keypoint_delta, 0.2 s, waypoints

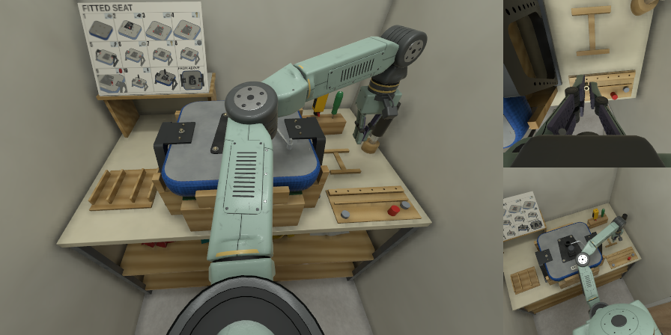R 335 390 498, 6 100 1, 100 -6 -2, 7. Base. Head -4 47. Camera 1328, 0 73 68, 100 0 0

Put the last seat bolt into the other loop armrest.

R452474515502499498494501498 B500500500
